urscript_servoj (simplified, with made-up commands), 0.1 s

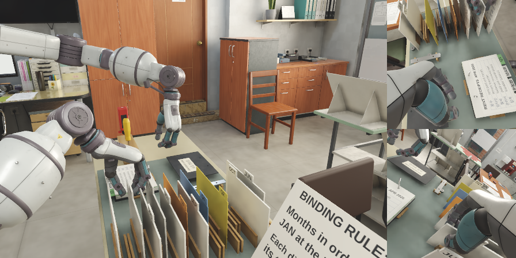R joints 43 18 -55 113 14 -87 42, 576 98 926, 1 -1 -100, 94 34 1, 13, tips 21 41 153, 34 75 155, 9 75 155. L joints 77 58 -80 79 93 -78 -32, 637 441 931, -43 29 -86, -47 73 49, 18, tips 21 -39 153, 30 -77 154, 6 -77 155. Torso joints 559. Base. Camera 751 -589 1351, 2 94 -34, 100 -2 -2
right: servoj([0.7434, 0.3147, -0.9647, 1.9666, 0.2507, -1.5127, 0.7245])
right: rq_move(226)
right: set_thumb([0.021, 0.041, 0.153])
right: set_index([0.034, 0.075, 0.155])
right: set_middle([0.009, 0.075, 0.155])
left: servoj([1.3376, 1.0069, -1.4010, 1.3779, 1.6175, -1.3533, -0.5625])
left: rq_move(217)
left: set_thumb([0.021, -0.039, 0.153])
left: set_index([0.030, -0.077, 0.154])
left: set_middle([0.006, -0.077, 0.155])
set_torso([0.559])
set_base([0.000, 0.000, 0.0000])

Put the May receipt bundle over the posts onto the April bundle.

right: rq_move(248)
right: set_thumb([0.021, 0.046, 0.153])
right: set_index([0.034, 0.069, 0.155])
right: set_middle([0.009, 0.070, 0.155])
left: set_thumb([0.021, -0.038, 0.153])
left: set_middle([0.006, -0.078, 0.154])
set_base([0.000, 0.000, 0.0001])
